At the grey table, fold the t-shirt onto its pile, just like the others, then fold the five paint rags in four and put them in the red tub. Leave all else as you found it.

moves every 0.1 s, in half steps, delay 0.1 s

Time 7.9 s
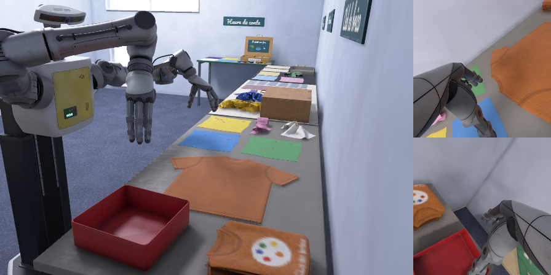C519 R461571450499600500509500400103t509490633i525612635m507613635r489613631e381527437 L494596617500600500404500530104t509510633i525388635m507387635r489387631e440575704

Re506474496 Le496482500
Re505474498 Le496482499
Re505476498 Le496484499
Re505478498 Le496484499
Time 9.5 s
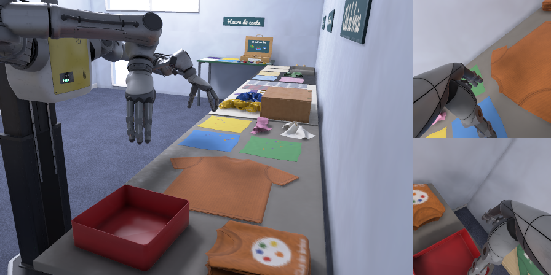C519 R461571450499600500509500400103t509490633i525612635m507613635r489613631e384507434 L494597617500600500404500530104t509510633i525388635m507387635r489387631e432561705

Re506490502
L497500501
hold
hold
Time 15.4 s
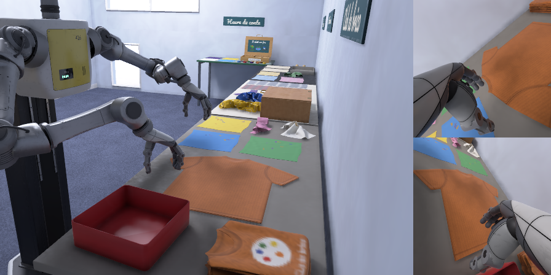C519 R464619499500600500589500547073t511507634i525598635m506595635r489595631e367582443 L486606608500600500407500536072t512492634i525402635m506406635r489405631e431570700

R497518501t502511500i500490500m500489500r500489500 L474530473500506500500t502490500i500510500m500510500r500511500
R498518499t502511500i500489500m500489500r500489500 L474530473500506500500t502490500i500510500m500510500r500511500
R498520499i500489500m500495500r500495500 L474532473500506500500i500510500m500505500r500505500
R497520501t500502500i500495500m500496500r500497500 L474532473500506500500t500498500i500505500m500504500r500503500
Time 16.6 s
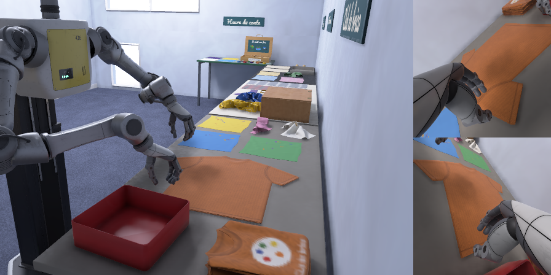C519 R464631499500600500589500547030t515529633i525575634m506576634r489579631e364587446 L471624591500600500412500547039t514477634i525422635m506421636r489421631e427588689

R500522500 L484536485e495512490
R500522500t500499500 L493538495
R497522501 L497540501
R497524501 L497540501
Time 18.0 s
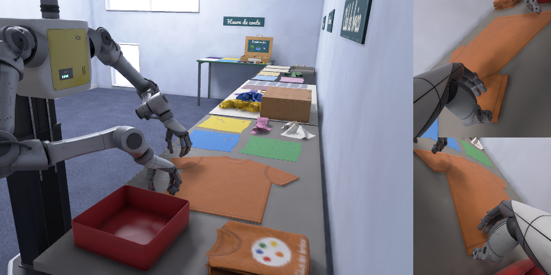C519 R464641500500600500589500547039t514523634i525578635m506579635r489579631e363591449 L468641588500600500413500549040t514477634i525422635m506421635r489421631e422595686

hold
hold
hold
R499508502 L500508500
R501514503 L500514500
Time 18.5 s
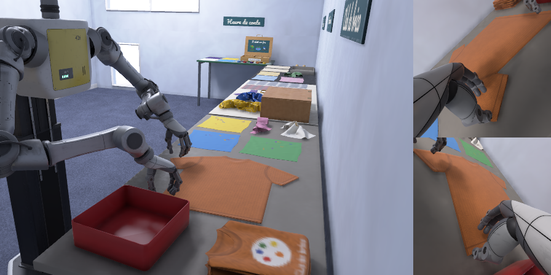C519 R464641500500600500589500547039t514523634i525578635m506579635r489579631e363591449 L468641588500600500413500549040t514477634i525422635m506421635r489421631e421595686

R503516503 L500516500
R503516503 L499516502
R500518504 L499518502
R500516504 L500516500
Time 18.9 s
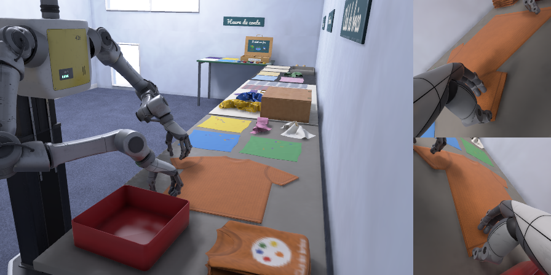C519 R465644500500600500589500547039t514523634i525578635m506579635r489579631e364592450 L468644588500600500413500549040t514477634i525422635m506421635r489421631e421596686

R501512503 L500514500
R500510500 L499512502
R500512500 L499510502
R499510502 L498510499
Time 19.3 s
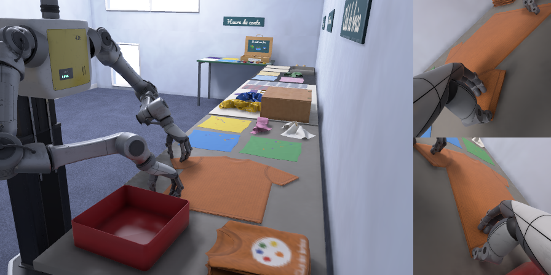C519 R465647500500600500589500547039t514523634i525578635m506579635r489579631e364594452 L469647588500600500413500549040t514477634i525422635m506421635r489421631e419597685

R497506501
Li500499501
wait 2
R500504500t500502500m500499500r500498500 L500508500t500497499i501501500m500501500r500502500
R502504501t501505500i500496500m500496500r500495500 L503508499t501494500i501505500m500504501r500505500
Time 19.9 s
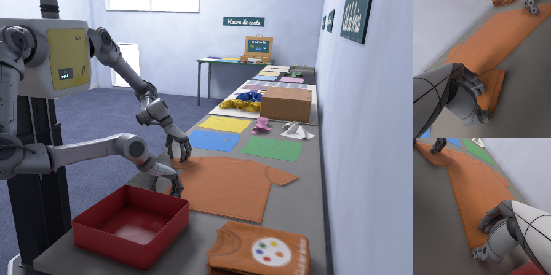C519 R465647501500600500589500547039t514523634i525578635m506579635r489579631e364594452 L469647588500600500413500549039t514477634i524423635m506421635r489421631e419597685

R503504503r500495500 L503506499r500505500
R503504503t501504500m500496500r500495500 L503506499i500504500m500504500r500505500
R503504503t501504500i500496500m500496500r500495500 L503506499t501496500i500505500m500505500r500505500
R503504503m500496500r500495500 L501506498t501495500i500505500m500505500r500505500
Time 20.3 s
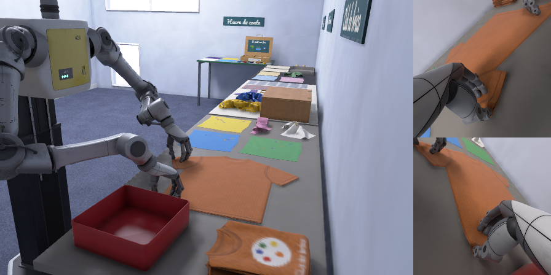C519 R466647501500600500588500547030t515527634i524574635m506574635r489573631e365594453 L470647587500600500413500549028t515472634i525428635m506427635r489427631e420597684

R503504503t501504500i500497500m500496500r500495500 L501506498t501495500i500505500m500505500r500505500
R503504503t501504500i500497500m500496500r500495500 L503506499t501496500i500505500m500505500r500505500
Ri500497500m500496500r500495500 L503506499t501495500i500505500m500505500r500505500
R501504503t501504500i500497500m500496500r500495500 L503506499t501495500i500505500m500505500r500505500
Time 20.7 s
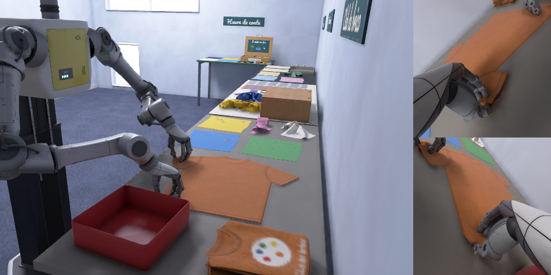C519 R467647502500600500589500547022t515531634i524570635m506569635r489567631e366594453 L471647587500600500413500549018t516467634i525433635m506432635r489433631e421597684

R503504503t501504500i500497500m500496500r500495500 L503506499t501495500i500505500m500505500r500505500
R503504503t501504500i500497500m500496500r500495500 L501506498t501495500i500505500m500505500r500505500
R503504503t501504500i500497500m500496500r500495500 L501506498t501495500i500505500m500505500r500505500
R503504503t501504500m500496500r500495500 L501506498t501495500i500505500m500505500r500505500
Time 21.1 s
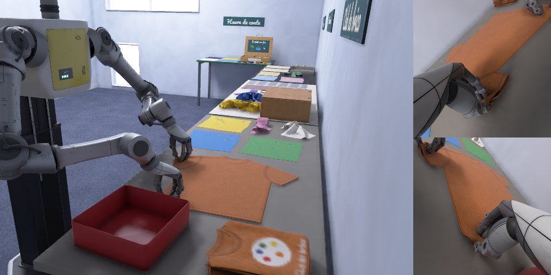C519 R468647502500600500589500547012t516536634i524565635m506564635r489560631e367594454 L472647586500600500413500549004t517460635i525441635m506439635r489440632e421597683

Rt501504500i500497500m500496500r500495500 L500506500t501495500i500505500m500505500r500505500
Rt501504500i501498501m500496500r500494500 Lt501494500i500505500m500505500r500506500e508494501
Rt501504500i501498501m500496500 Lt501497499i500505499m500506500
Rt501504500i500497500m500496500 Lt501494498i499504499m500502499
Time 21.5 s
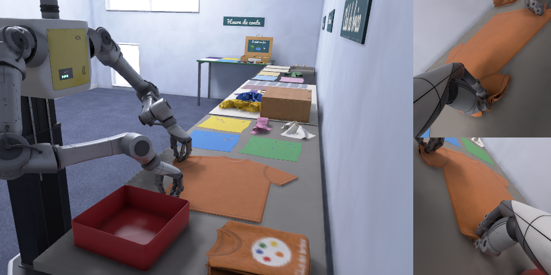C519 R469647502500600500589500547003t517540634i525561635m506559635r489553632e367594454 L472647586500600500413500549000t517459636i526444636m507444636r489447632e422596683

Rt501504500i500495500m500495500 Lt502481494i497510496m500505497
Rt501505500i500495500m500495500 Lt504469488i495515494m499508496
Rt501506500i500494500m500494500 Lt505461482i494520491m499510495
Rt500502499i499493499m500498499 Lt505462482
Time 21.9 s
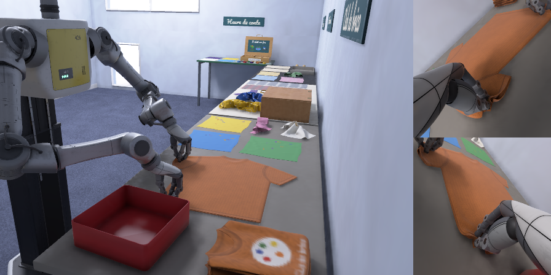C519 R469647502500600500588500547001t517541635i525559636m506557636r489551632e367594454 L472647586500600500413500549000t517459636i524445636m507446635r489449632e422596683

Rt501507498i499496498m500497498 Lt505462482
Rt503520493i498490496m500493496 Lt505463483
Rt504532487i496486493m499489495 Lt505463482
Rt505540482i495482491m499487494 Lt505463482m499510495
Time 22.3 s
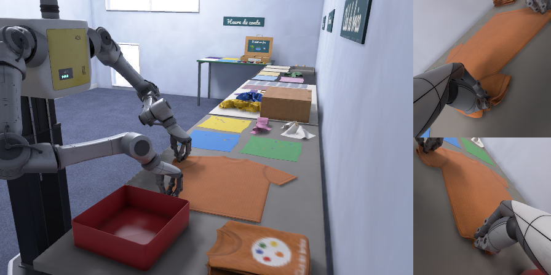C519 R469647503500600500588500547000t517540636i525554636m507556636r489551632e367594454 L472647586500600500413500549000t517457635i527446636m507446635r489449632e422596683

Rt505540482 Lt505463483
Rt505539482 Lt505463483
Rt505539482i495484492 Lt505463483
Rt505539482m496486493 Lt505463482
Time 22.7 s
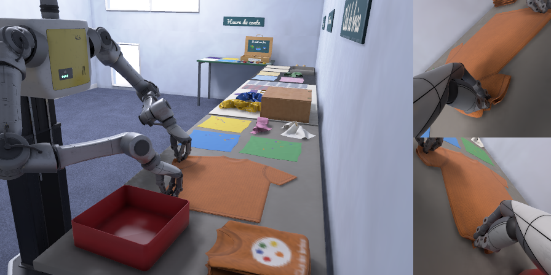C519 R469647502500600500589500546000t517541636i526553635m510557637r489551632e367594454 L472647586500600500413500549000t517456635i527446636m506446636r489449632e422596683

Rt505538482 Lt505463482
Rt505538482 Lt505463482
Rt505538482 Lt505463482
Rt505537482 Lt505463482
Rt505537483 Lt505463482
Rt505537483 Lt505463482
Rt505536483 Lt505463482
Rt505536482 Lt505464482
Rt505536482 Lt505464482
Rt505536482 Lt505464482
Rt505536482 Lt505464482
Rt505536482 Lt505464482
Rt505536482 Lt505464482
Rt505536482 Lt505464482
Rt505536482 Lt505464482
Rt505536482 Lt505464482
Rt505536482 Lt505464482
Rt505536482 Lt505464482
Rt505536482 Lt505464482
Rt505536482 Lt505464482
Rt505536482 Lt505464482
Rt505536482 Lt505464482
R498504499t505536482 L500502500t505464482
R498498499500500504500t505536482 L505490498501500503500t505464482
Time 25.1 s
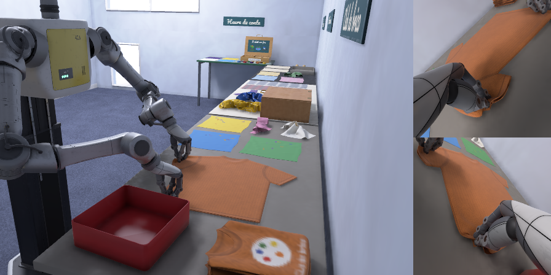C519 R469647502500600500588500547000t517544635i526554636m507556636r489551632e367594454 L472647586500600500413500549000t517456635i527446636m506446636r489449632e422596683

R501492498503500508500t505536482 L510476495t505464482
R503488499503500508500t505536483 L515466495501500503500t505464482
R503486499502500507500t505535483m498488494 L515464495502500505500t505464482
R504486500502500507500t505535483 L517464494t505464482
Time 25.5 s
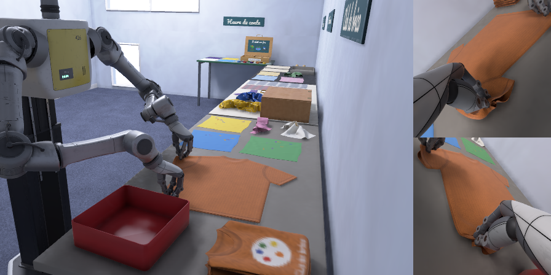C519 R469645502495600501588503547000t518545635i526554636m507555636r489551632e370592452 L475642585498600501413497549000t517456635i527446636m506446636r489449632e428593682

R505486498503500508500t504534483 L519466494500500504500t505464482
R508486497503500508500t504532483 L522468493500500504500t505464482
R508486497503500508500t504531484 L524468494502500505500t505464482
R508488497503500508500t504531484 L524468492502500505500t505464482
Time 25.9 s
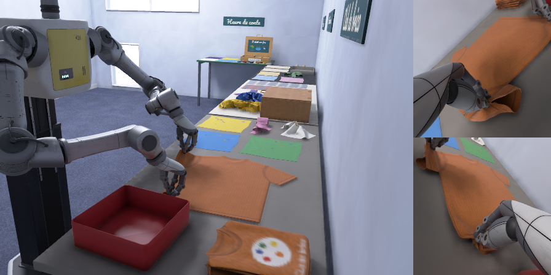C519 R471642502490599503588508547000t518549634i527555636m505552635r489551632e375589451 L479634584494600502413494549000t517456635i527446636m506446636r489449632e434589680

R508486497502500507500t504530484 L527468491500500504500t505464482
R508488497502500507500t504530484 L528470489500500504500t505464482e538472484
R510488497502500507500t504530484 L529472492503500503500t505464482
R510488495503500508500t504530484 L531474491503500503500t505464482
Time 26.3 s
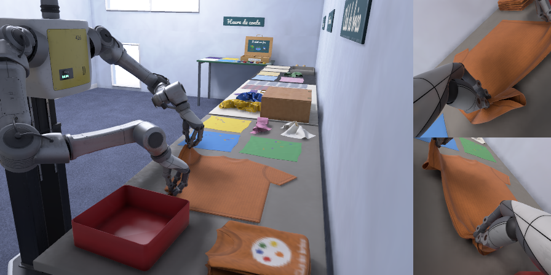C519 R473639501484599505587512547000t518549634i527556636m505552635r489551632e379586451 L485627582491600503413490549000t517456635i527446636m506446636r489449632e441584677

R510490495503502510500t504530484 L532476489500500504500t505464482
R510490495502502507500t504530484 L532476489500500504500t505464482
R510492495502500507500t504530484 L531480491500500504500t505464482
R512492496502500507500t504530484 L534482489501500503500t505464482
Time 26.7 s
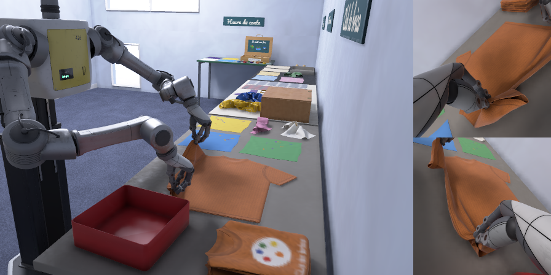C519 R475637500478597507587516547000t518549634i527556636m505552635r489551632e383583451 L492622580487599504414487549000t517456635i527446636m506446636r489449632e447580673

R512494496503500508500t504530484 L534484489501500503500t505464482
R510496495503500508500t504530484 L534488489500500504500t505464482
R511496493502500507500t504530484 L534492489500500504500t505464482
R513498494502500507500t504530484 L537498488501500503500t505464482
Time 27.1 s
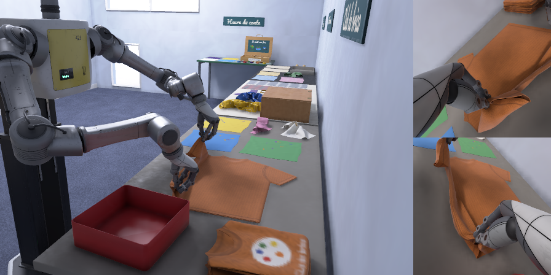C519 R478635499472596509586520547000t518549634i527556636m505552635r489551632e388581453 L500619577484599505414483549000t517456635i527446636m506446635r489449632e452577668

R510498495502500507500t504530484 L532502489501500503500t505464482
R504500500t504530484 L517500494t505464482
R500500500t504530484 Lt505464482
Rt504530484 Lt505464482
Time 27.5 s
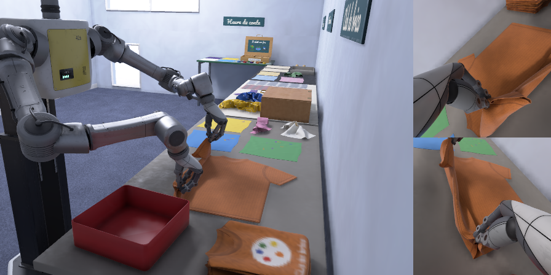C519 R480635498468594510585523547000t518549634i527556636m505552635r489551632e391579454 L506619576482598506415481549000t517456635i527446636m506446635r489449632e454576665

Rt504530484 Lt505464482
Rt504530484 Lt505464482
Rt504530484 L500502500t505464482
Rt504530484 Lt505464482
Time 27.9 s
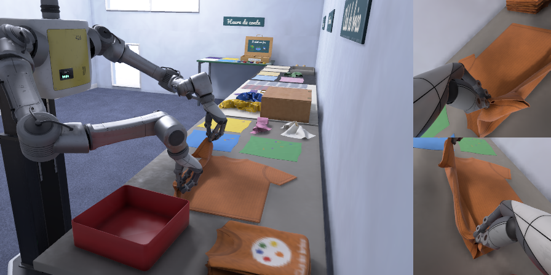C519 R479635498469594510585523547000t518549634i527556636m505552635r489551632e391579454 L505619576482598506415482549000t517456635i527446636m506446635r489449632e454576665

Rt504530484 Lt505464482
Rt504530484 Lt505464482
Rt504530484 Lt505464482
Rt504530484 Lt505464482
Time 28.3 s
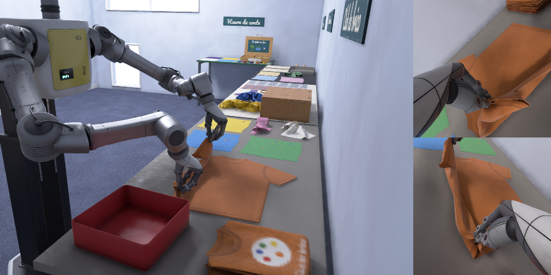C519 R480635498469594510585523547000t518549634i527556636m505552635r489551632e391579454 L506619576482598506415482549000t517456635i527446636m506446635r489449632e454576665

Rt504530484 Lt505464482
Rt504530484 Lt505464482
Rt504530484 Lt505464482
Rt504530484 Lt505464482
Rt504530484 Lt505464482
Rt504530484 Lt505464482
Rt504530484 Lt505464482
Rt504530484 Lt505464482
Rt504530484 Lt505464482
Rt504530484 Lt505464482
Rt504530484 Lt505464482
Rt504530484 Lt505464482
Rt504530484 Lt505464482
Rt504530484 Lt505464482
Rt504530484 Lt505464482
Rt504530484 Lt505464482
Rt504530484 Lt505464482
Rt504530484 Lt505464482
Rt504530484 Lt505464482
Rt504530484 Lt505464482
Rt504530484 Lt505464482
Rt504530484 Lt505464482
Rt504530484 Lt505464482
Rt504530484 Lt505464482
Rt504530484 Lt505464482
Rt504530484 Lt505464482
Rt504530484 Lt505464482
Rt504530484 Lt505464482
Rt504530484 Lt505464482
Rt504530484 Lt505464482
Rt504530484 Lt505464482
Rt504530484 Lt505464482
Rt504530484 Lt505464482
Rt504530484 Lt505464482
Rt504530484 Lt505464482
Rt504530484 Lt505464482
Rt504530484 Lt505464482
Rt504530484 Lt505464482
Rt504530484 Lt505464482
Rt504530484 Lt505464482
Rt504530484 Lt505464482
Rt504530484 Lt505464482
Rt504530484 Lt505464482
Rt504530484 Lt505464482
Rt504530484 Lt505464482
Rt504530484 Lt505464482
Rt504530484 Lt505464482
Rt504530484 Lt505464482
Rt504530484 Lt505464482
Rt504530484 Lt505464482
Rt504530484 Lt505464482
Rt504530484 Lt505464482
Rt504530484 Lt505465483
Rt504530484 Lt505465483
Rt504530484 Lt505465483
Rt504530484 Lt505465483
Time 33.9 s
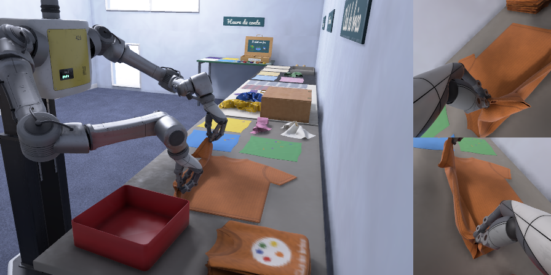C519 R480635498469594510585523547000t518549634i527556636m505552635r489551632e391579454 L506619576482598506415482549000t518455635i527446636m506446636r489449632e454576665

Rt504530484 Lt505465483
Rt504530484 Lt505465483
Rt504530484 Lt505465483
Rt504530484 Lt505465483
R503500499501500503500t504530484 L507504498501500503500t505465483
R507500498502500505500t504530484 L522508493t505465483
R510502495503500508500t504530484 L532510489501500503500t505465483
R511504493502500507500t504530484 L534514489500500504500t505465483
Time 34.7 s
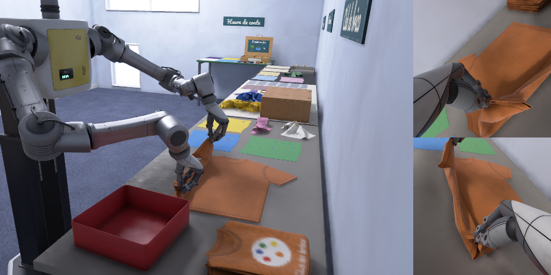C519 R480635498467594511585524547000t518549634i527556636m505552635r489551632e392579454 L508620575481598506415480549000t517455635i527446636m506446636r489449632e455575663

R510504495502500507500t504530484 L534516489500500504500t505465483
R510504497502500507500t504530484 L531518491501500503500t505464483
R510506497503500508500t504530484 L530520490503500503500t505464483
R510506495502500507500t504530484 L530522490t505464483
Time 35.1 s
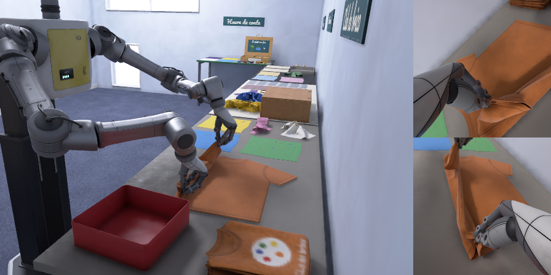C519 R483636497461591512583529548000t518549634i527556636m505552635r489551632e398577457 L516623572477597507416476548000t518455635i527445636m506445636r489449632e458574655

R510508495502500507500t504530484 L527524491501500503500t505465482i492521490
R508510497502500507500t504530484 L526524493501500503500t505465482
R507510498502500507500t504530484 L524526492500500504500t505465483
R505510498502500507500t504530484 L524528492t504465483m499512494
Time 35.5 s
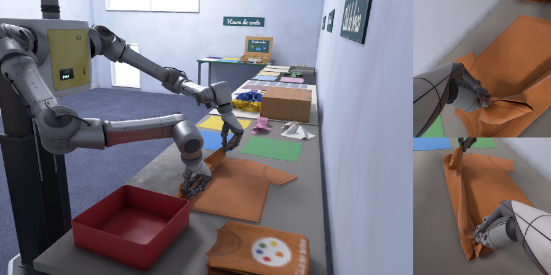C519 R485637496456589514581533549000t518549634i527556636m505552635r489551632e401576460 L522628571474596509417473548000t518454635i527445636m506445636r489449632e460574650

R505510498502500507500t504530484 L523530491501498503500t504465483
R506510496502500507500t504530484 L519530494501498503500t504465483
R505512498503500508500t504530484 L517532496501500503500t504465483
R504514500503500508500t504530484 L517532494501500503500t504465483
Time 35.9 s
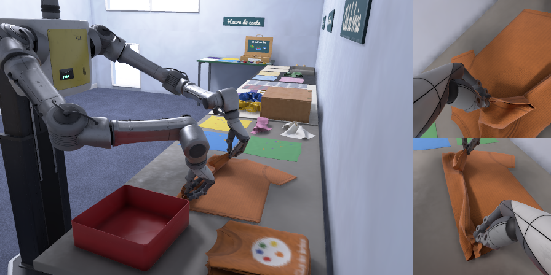C519 R487639495450585515579537549000t518550634i527556636m505552635r489551632e407575465 L528635569470595509417470547000t518454635i527444636m503447636r489449631e461574641

R503514499502500507500t504530484 L515532495501500503500t504465483
R502514501502500507500t504530484 L512532496501500503500t504466483
R500510500500500504500t504530484 L507524498t504466483
Rt504530484 L501510498500500500500t504466483
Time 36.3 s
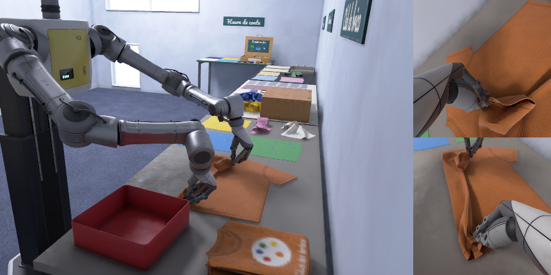C519 R488642495446582517577540550000t518550634i527556636m505552635r489551632e411574469 L531642568467594510419466547000t518454635i527444636m503447636r489449631e461575634

Rt503530484 Lt504466483
Rt503530484 Lt504466483
R497500501500500500500t503530484 Lt504466483
Rt503530484 Lt504466483
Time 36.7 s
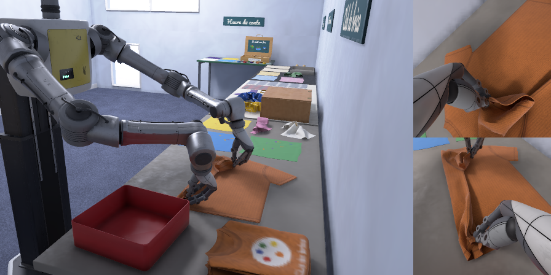C519 R488642495445582517576541550000t518550634i527556636m505551635r489551632e411574469 L531642568467594510418467547000t518454635i527444636m503447636r489449631e461575634

Rt503529484i493480491 Lt504466483
Rt503529485 Lt504466483
Rt503529485 Lt504466483
Rt503529485 Lt504466483
Rt503528485 Lt504466483
Rt503528485 Lt504466483
Rt503528485 Lt504466483
Rt503528485 Lt504466483
Rt503528485 Lt504466483
Rt503528485 Lt504466483
Rt503528485 Lt504466483
Rt503528485 Lt504466483
Rt503528485 Lt504466483
Rt503528485 Lt504466483
Rt503528485 Lt504466483
Rt503528485 Lt504466482
Rt503528485 Lt504466483
Rt503528485 Lt504466483
Rt503528485 Lt504466483
Rt503528485 Lt504466483
Rt503528485 Lt504466483
Rt503528485 Lt504466483
Rt503528485 Lt504466483
Rt503528485 Lt504466483
Rt503528485 Lt504466483
Rt503528485 Lt504466483
Rt503528485 Lt504466483
Rt503528485 Lt504466483
Rt503528485 Lt504466483
Rt503528485 Lt504466483
Rt503528485 Lt504466483
Rt503528485 Lt504466483
Rt503528485 Lt504466483
Rt503528485 Lt504466483
R498500499t503528485 L499500502t504465483
R501500496t503528485 L503500499t504465483
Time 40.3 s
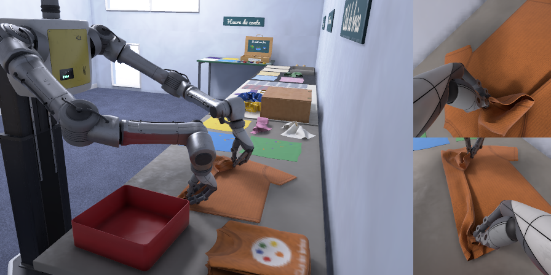C519 R488642495445582517576541550000t519551633i527557636m505551634r489551632e411574469 L531642568467594510418467547000t518454635i527444636m503447636r489449631e461575634

R506498496t503528485 L507500498t504465483
R508498497t503528485 L508498497t504465482
R508500497t503528485 L508498497t504465482
R507500494t503528485 L507498498t504465482
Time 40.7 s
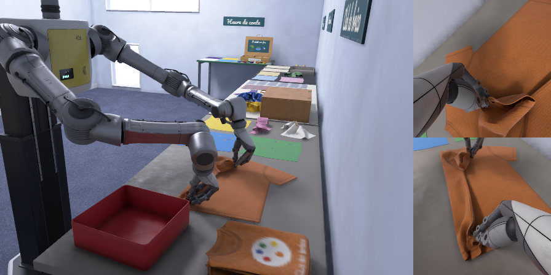C519 R489642494445582517576541550000t519551633i527557636m505551634r489551632e413573471 L533642567467594510419467547000t518454635i527444636m503447636r489449631e462574632

R506498496t503528485 L507500498t504465483
R503498499t503528485 Lt504465483
Rt503528485 Lt504465482
R496500500t503528485 Lt504465482
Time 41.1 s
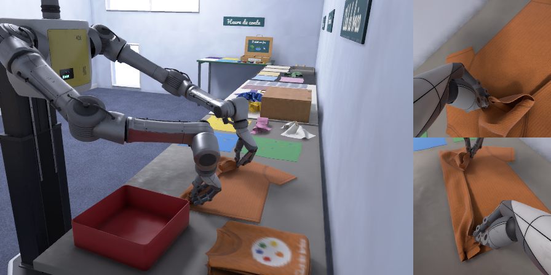C519 R491642493445582517576541550000t519551633i527557636m505551634r489551632e415571473 L535642566467594510419466547000t518454635i527444636m503447636r489449631e462573629

Rt503528485 Lt504465482
Rt503528485 Lt504465483
Rt503528485 Lt504465483
Rt503528485 Lt504465482
R496500500t503528485 Lt504465482
Rt503528485 Lt504465482
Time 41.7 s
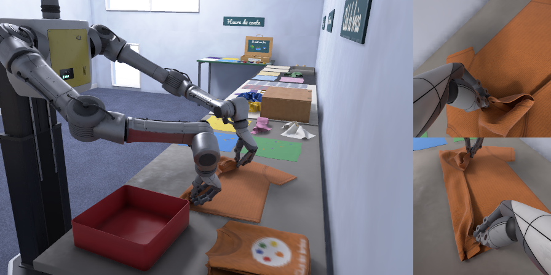C519 R491642493445582517576541550000t519551633i527557636m505551634r489551632e414572472 L535642567467594510418467547000t518454635i527444636m503447636r489449631e462573630

Rt503528485 Lt504465482
Rt503528485 Lt504465483
Rt503528485 Lt504465483
Rt503528485 Lt504465482
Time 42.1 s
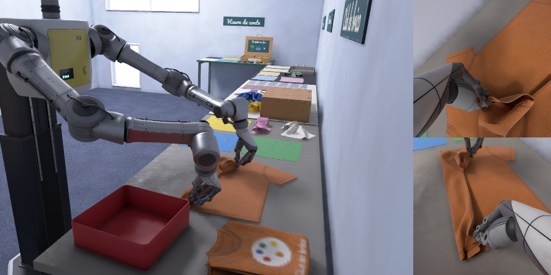C519 R491642493445582517576541550000t519551633i527557636m505551634r489551632e414572472 L535642567467594510418467547000t518454635i527444636m503447636r489449631e462573630

Rt503526486i493482492m501493496r500501500 L497498501t504467484i493521491m502509495r500498500
R501496503t500511494i496492496m502504500r500507501 L500496500t501483492i496507497m503499498r500493501
R503494503t497486501i496511500m502518501r500517501 L504496500t498508498i500488501m502484501r500481502
R504494501t494466504i497523501m501529503r500525500 L505496498t497520500i499480500m502476500r500476500
R504496501t494468504m500523502 L503496497t496526500i499481499m501479500r500483500
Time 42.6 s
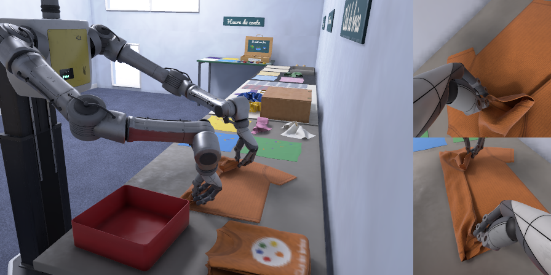C519 R492641493445582517576541550009t517541634i526566636m507567635r489568632e415571473 L536641566467594510418467547012t517461634i526433637m506432636r489432633e463572628

R504494501i498513499m500512500r500511499 L503496497t497517500i499487498m501489499r500491499
R503494503 L503496497i499495499r500495499
R504494501t500498500 L503494497t500501500i500499500
R504494501i500501500 L503494497
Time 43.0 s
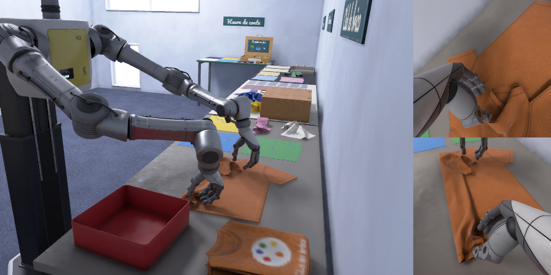C519 R493640493445582517576541550038t514524634i525578635m507579635r489579631e417570474 L537641565467594510419466547040t514478634i525421635m507421635r489422631e463571627

R504494501 L505496498
R504494501 L505494498
R506490500 L507490498
R509486499 L510488497
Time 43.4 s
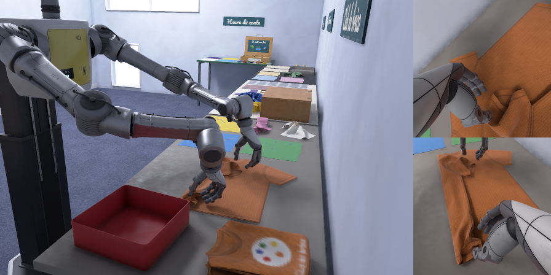C519 R495639493445582517576541550040t514523634i525579635m507579635r489579631e418568476 L539639565467594510419467547040t514478634i525421636m507421635r489421631e464570624

R510486497 L512486496
R510488497 L510486495
R510488497 L510486497
R508486497 L512484496
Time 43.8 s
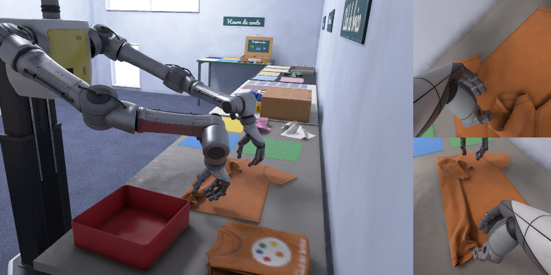C519 R498636492445582517576541550040t514523634i525579635m507579635r489579631e423564481 L542636564467594510419467547040t514478634i525421636m507421635r489421631e465566619

R507486498 L512486496
R507486498498502499500 L510486497501500498500
R504484500494506493500 L506484500498496493500
R498480499490510488500 L502482501498492489500
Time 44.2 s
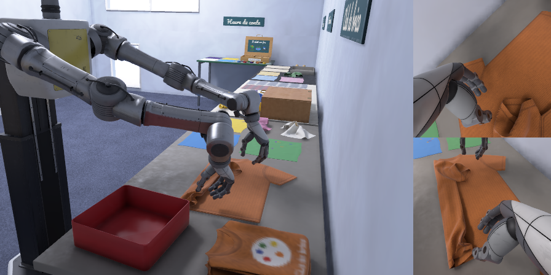C519 R502633492446582517577540549040t514523634i525579635m507579635r489579631e427560485 L545633563468594510418467547040t514478634i525421636m507421635r489421631e466563615

R493480497489514483500 L499480502497492484500e505506536
R497476497490516481500 L501478498496490483500
R501476498488516481500 L504478501496490483500
R504478500486518480500 L504478501496490483500
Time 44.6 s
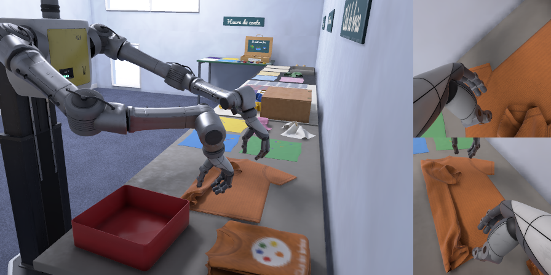C519 R502628490460591514587533536040t514523634i525579635m507579635r489579631e413567467 L547628562480598506411479541040t514478634i525421636m507421635r489421631e466565626

R504478500486518480500 L506478500496488481500
R505476498488518481500e476502472 L504478500496488481500
R505476498488516481500 L505478498494490481500
R503478497486516480500 L506478500494490481500
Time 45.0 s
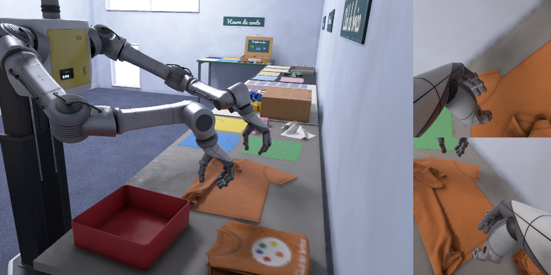C519 R505623490476597509595522521040t514523634i525579635m507579635r489579631e407569460 L549623562493600502406493534040t514478634i525421636m507421635r489421631e465568632

R502482501489514483500 L504482500497490486500
hold
hold
hold
